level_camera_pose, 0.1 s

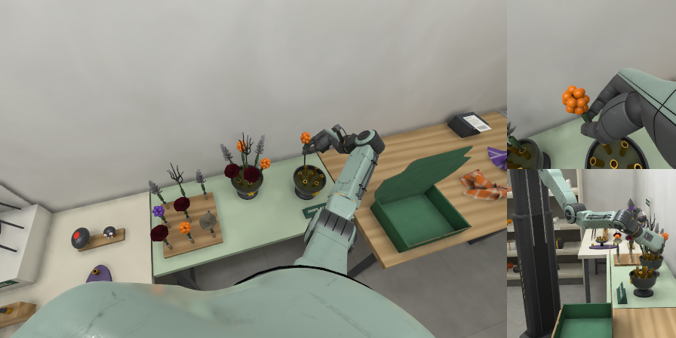R 214 712 636, -72 69 4, 25 21 95, 0, tips 19 42 149, 22 68 151, 8 54 78, -14 50 69. Base. Head 33 53. Camera 936, 0 80 60, 100 0 0
R554678409428569504525521595000t500500500i500500500m500500500r500500500 B500500500 E500500

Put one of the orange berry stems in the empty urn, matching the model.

R555679411429570504526521594000t502509498i501491498
